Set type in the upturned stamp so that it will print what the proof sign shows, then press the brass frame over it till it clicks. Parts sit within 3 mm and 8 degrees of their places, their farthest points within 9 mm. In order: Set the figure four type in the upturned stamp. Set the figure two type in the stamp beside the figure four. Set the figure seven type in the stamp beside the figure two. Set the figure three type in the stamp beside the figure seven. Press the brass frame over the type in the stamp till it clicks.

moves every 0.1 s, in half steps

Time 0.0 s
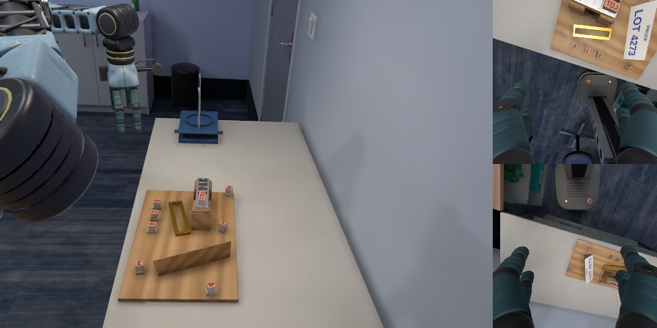C531 R427586390500600500463500593112t519434631i519566631m481566631r481434631e458545322 L437609476500600500537500407112t519566631i519434631m481434631r481566631e365565500

R498500496 L500498497
B501500495
B503500481
B505499463
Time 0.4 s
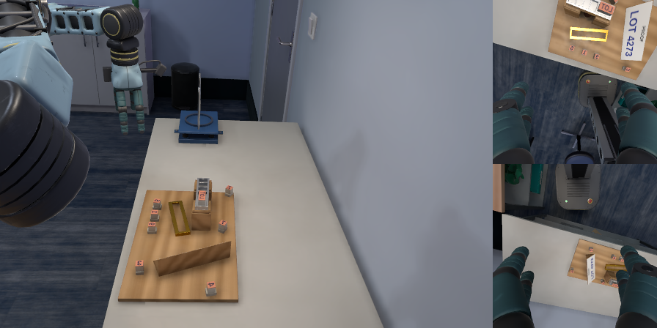C531 R428586388500600500467500594112t519434631i519566631m481566631r481434631e458545320 L441609474500600500534500406112t519566631i519434631m481434631r481566631e368565500

R502500497 L501500496 B507498448
B508498439
B508498437
B508499442
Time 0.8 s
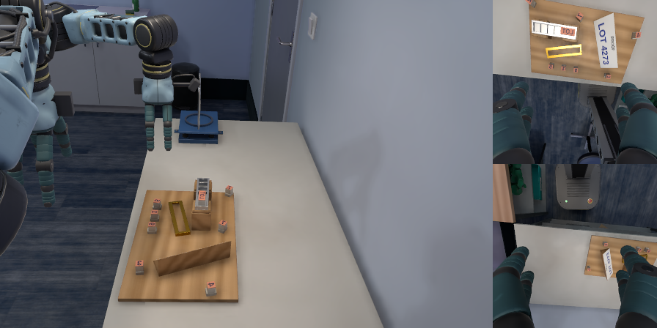C531 R434586375500600500484500599112t519434631i519566631m481566631r481434631e450545304 L462610457500600500516500401112t519566631i519434631m481434631r481566631e393565497

B506499453
B504499468
hold
hold
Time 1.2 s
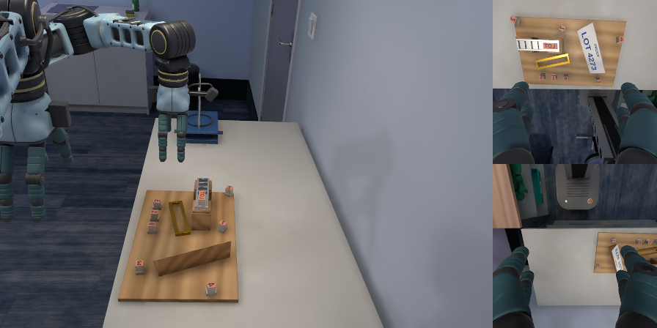C531 R435586369500600500492500600112t519434631i519566631m481566631r481434631e445545295 L470609449500600500508500400112t519566631i519434631m481434631r481566631e408565493

hold
hold
hold
hold
